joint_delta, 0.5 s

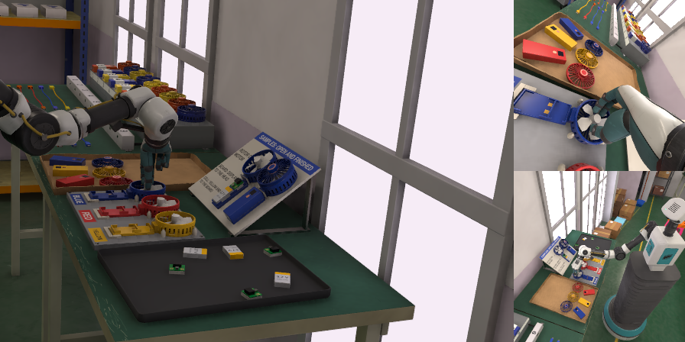R joints 39 -9 63 22 -79 -52, 599 -64 52, 1 0 -100, 55 84 0, 22, tips 14 27 125, 24 64 125, 6 64 125, -10 42 57, -22 41 51. Torso joints 454. Base. Camera -484 -1575 645, 67 69 -28, 73 -67 9

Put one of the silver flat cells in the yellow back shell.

R501498520497481509504t501499500i500504500m500502500r500498506l501498505 B500500500
